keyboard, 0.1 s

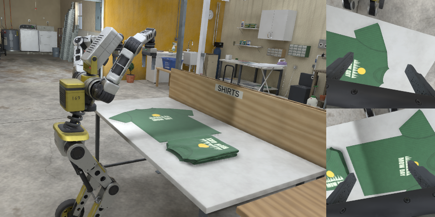R -77 239 1825, 0 100 0, -54 0 84, 110. L -308 290 2054, 0 100 0, -54 0 84, 110. Base. Camera 1465, 2 27 96, 100 -8 0

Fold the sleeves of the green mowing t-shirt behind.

B 2 0 -0.9
